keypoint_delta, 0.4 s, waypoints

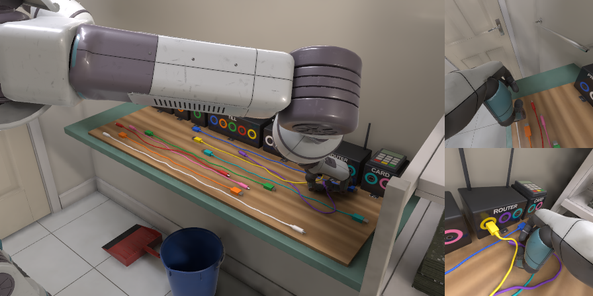R 306 720 969, 4 96 27, 99 -1 -10, 8, tips 24 38 133, 26 78 135, 9 55 93. L -405 580 1346, 15 96 24, 83 2 -56, 11, tips 24 -36 133, 26 -81 135, 8 -54 93. Base. Camera 730, 0 51 86, 100 0 0

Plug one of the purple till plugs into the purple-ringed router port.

R499505511497500500506500499t500500500i500500500m500500500 L500501500496499503503500498t500499499i500500500m500500500 B500500500
